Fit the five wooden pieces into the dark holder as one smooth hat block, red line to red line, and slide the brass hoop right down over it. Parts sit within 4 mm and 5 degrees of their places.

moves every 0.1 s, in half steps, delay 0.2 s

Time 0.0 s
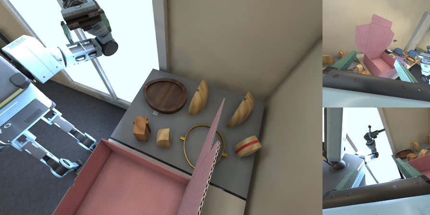C560 R374596265538506592590521462110e316660211 L442581360543507410410498457110e418651435

hold
L502508501
L507518502504498501500
L518538505509494504500
L527562507512492507500
L532576510515490508500
L532578510517490508500
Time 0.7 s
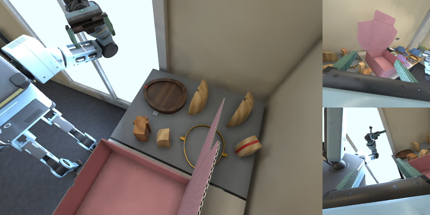C560 R374596265538506592590521462110e316660211 L445589361546514412412499453110e417656434

L525564507514492506500
L518544505509494504500
L509522504
L502508501
hold
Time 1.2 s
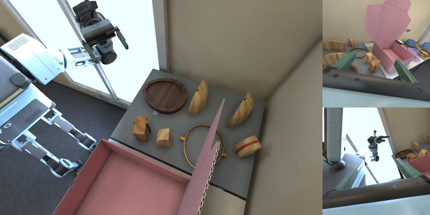C560 R374596265538506592590521462110e316660211 L452604362551524417415500448110e413664432

hold
hold
R500496500 L500494500
R498482501e490476494 L500482500e499480504
R499466502499500498500e483456492 L499466502e495466505
R496454501e483444492 L497454503e495454505
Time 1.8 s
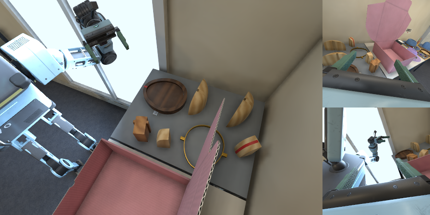C560 R374594265538506592590521462110e316658210 L452602363551524417415500448110e413662433

R498446501e488440495 L498446501499500498500e500446508
R498450501e489444497 L500450500e500450506
R500458500498500501500e490450501 L500458500e497458503
R500462500e488452503 L498460501e494460502
R499458502499500498500e487450504 L498456501e494458502
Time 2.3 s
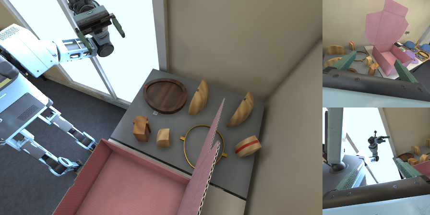C560 R374580265538507592590520462110e312643209 L451589363551524417415500448110e412649435

R499460502e485452506 L498458501e492460502
R500458500e485450506 L498458501500500500500e490458503
R499460498e484450509 L500460500e488458503
R501466498e480450510 L502466499e487460504
R503478497501500502500e477458513 L503476497501500502500e482468503
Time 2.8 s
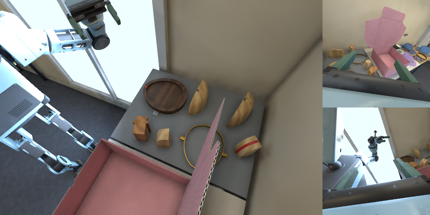C560 R373568265538506592590519462110e308629211 L451577363551523417415501448110e410637435

R505492496501500504500e479472512 L505492496e482480503
R507504496e487490506 L505504496502500501500
hold
R500500500500500500500
hold
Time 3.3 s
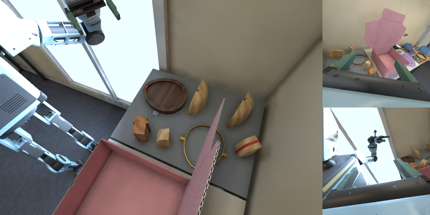C560 R375567264538506592590521462110e304623213 L452575362551525418415500448110e407632436

hold
B500501498
B502505491
B505511480
B509516468
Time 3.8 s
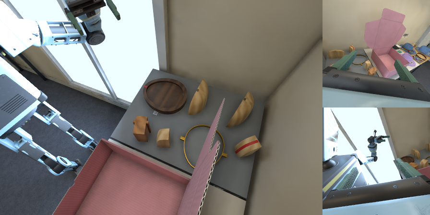C560 R374566264539506592590520461110e303623214 L452574361550525417414500448110e409632435

B511521458
B513526450
B515530443
B517532438
B518533434
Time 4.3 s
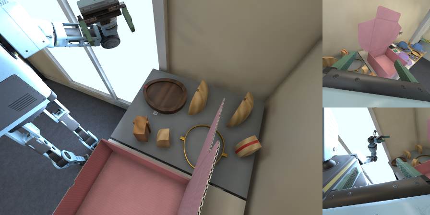C560 R373566260554506584582520446110e295622222 L466574343535525410407500463110e436632423

B519534433
L499500498 B518533435
R500498500 B517531438
B516529442
B514526449
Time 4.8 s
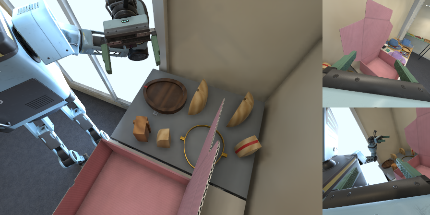C560 R371566254573507568566521428110e285622236 L482574311512525404401500488110e472632396

B511522458
B508517467
B505511477
B503506488
hold
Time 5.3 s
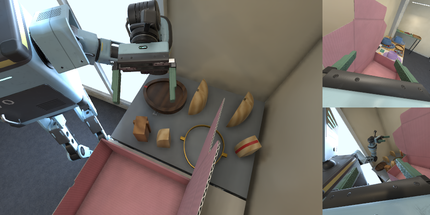C560 R369566251582507557554521419110e281622246 L487575290497525403400500503110e490632376

hold
hold
hold
hold
L502502499
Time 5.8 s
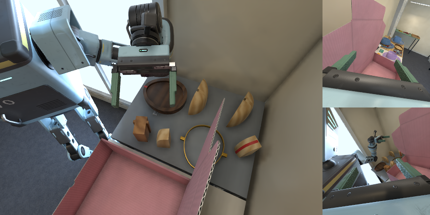C560 R368566251583506556554520418110e281622247 L487574290497525403400500503110e490632375

L506510507502498499500
L511520516504498499480
L520538527508496500500
L533556536513492501475
L546570545516490499500
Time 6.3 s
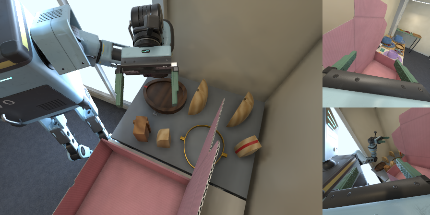C560 R368566251583506556554520418110e281622247 L489579293498528404400500502095e488636377

L554580549520490498500
L563584547520490498500
L570582540518488499500
L576578533518488499500
L581574523518490499500
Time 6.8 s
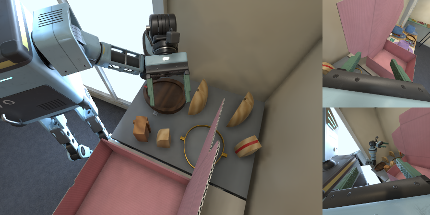C560 R368566251583506556554520418110e281622247 L505600305508543410400502492084e478646383

L585570515516492499500
L590568510515492502500
L592564503515490502500e512488499
L593560498515492500500e519482493
L596556494513492501500
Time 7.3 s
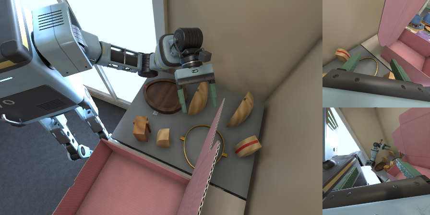C560 R368566251583507556554520418110e281622247 L529620309515556419401503484084e478645387

L597554489513492501500
L596554485513492501500
L595552483511494501500
L593552482510494499500
L584552482510494499500e532462460
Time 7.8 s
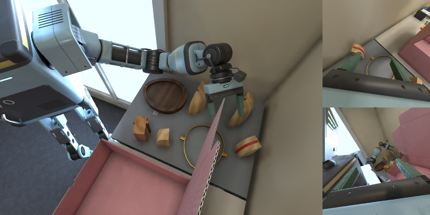C560 R368566251583507556554520418110e281622247 L556635307519566427402504479084e486636383

L566548485506494500500
L549540488504496499500
L527530492
L509516495502498499500
L501508498
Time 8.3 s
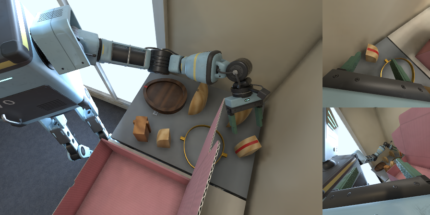C560 R368566251583507556554520418110e281622247 L572648305521570432403505475084e492629374

L501504498
hold
hold
L500498500
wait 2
L505508495
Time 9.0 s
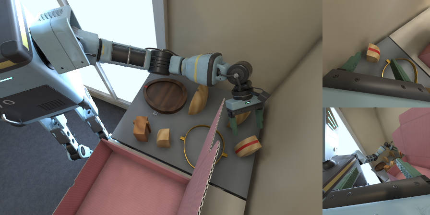C560 R368566251583507556554520418110e281622247 L573649304522571433403506474084e492629374

L507520488
L510536476
L514552469499500498500
L512558468
L508558469
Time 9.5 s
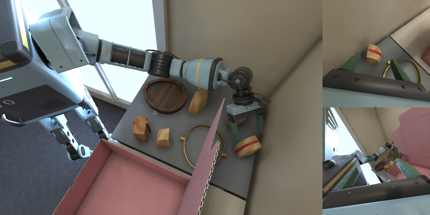C560 R368566251583507556554520418110e281622247 L575657300522570433404506474084e492629368

L507548475
L505536482500500500500
L503522489
L500514494
L501506498
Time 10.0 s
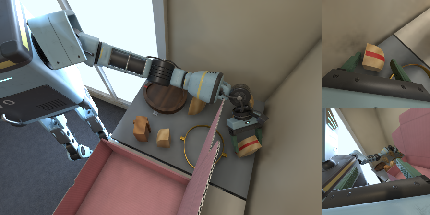C560 R368566251583507556554520418110e281622247 L577669295522570433404506474084e492630360

hold
hold
L500500500500500500484
hold
hold
hold
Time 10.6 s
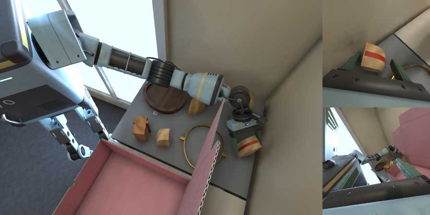C560 R368566251583507556554520418110e281622247 L577669294523570433404506474072e492630359

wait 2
L500498500500500500460
L500498500500500500460
L500500500500500500460
L500502500500500500460
L500502500500500500490
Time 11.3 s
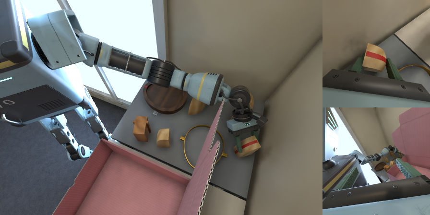C560 R368566251583507556554520418110e281622247 L577669294523570433404506474055e492630359

L500502500500500500490
L500498500500500500490
L500490500
L496474501500502500500
L490458503500504500500e499500513
L476452509500510500500
L453454518500518500500
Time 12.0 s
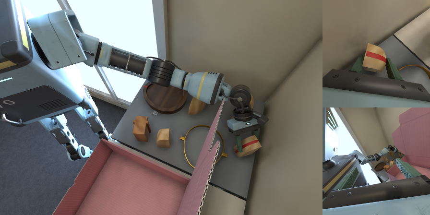C560 R368566251583507556554520418110e281622247 L576665294522571433403506475055e493629361

L427466527500528500500
L404482534498538501500e477532565
L393496534498542501500e471536558
L395504534500542500500e471532550
L411512530500538500500e474526539
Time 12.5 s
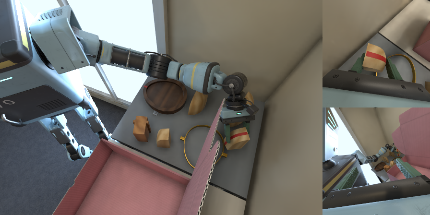C560 R368566251583506556554520418110e281622247 L558657299505570429400506500055e487636377

L433524521501528502500e478522525
L460532511501516502500
L483532505500508500500
L494528502
L500518500
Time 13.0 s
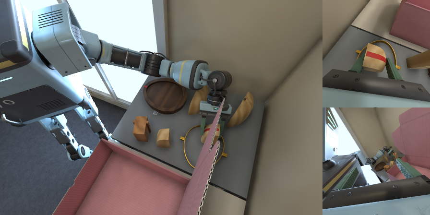C560 R368566251583506556554520418110e281622247 L539663305486571431403506525055e482642383

L500508500
L500502500
hold
hold
hold
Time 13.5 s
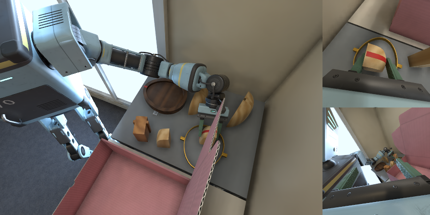C560 R368566251583507556554520418110e281622247 L539666305486571431404506526055e481643383

hold
L499500498
L499500496
L498500494499502502500
L498500492
L500504494
L499508496
L499510498
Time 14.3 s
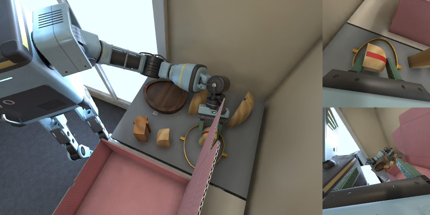C560 R368566251583507556554520418110e281622247 L539666303485571431404505527055e482642382

L500510500
L500510500
L500508500
L500504500
L500502500
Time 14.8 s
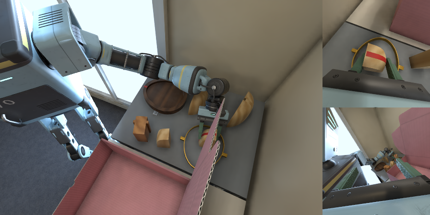C560 R368566251583507556554520418110e281622247 L539669303485571431404505527055e481643381

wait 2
L500502500500500500514
hold
L500502500
hold
L500498500
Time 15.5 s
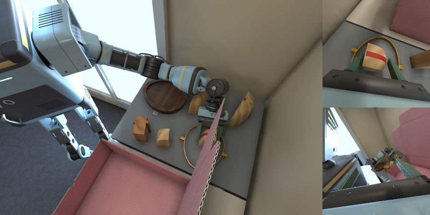C560 R368566251583506556554521418110e281622247 L539670303485571431404505527069e481643381

L500490500
L500478500
L500456500
L501434502e513482501
L501412502e519474501
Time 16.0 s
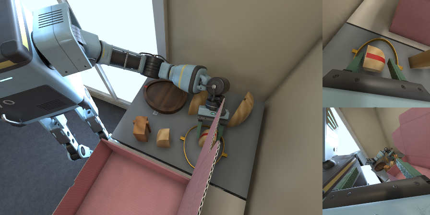C560 R368566251583507556554520418110e281622247 L539665303485571431404505526069e482642382

L501402502e523466502
L499406504e523464502
L500418506500498500500e519470501
L500446506
L499470504501500502500
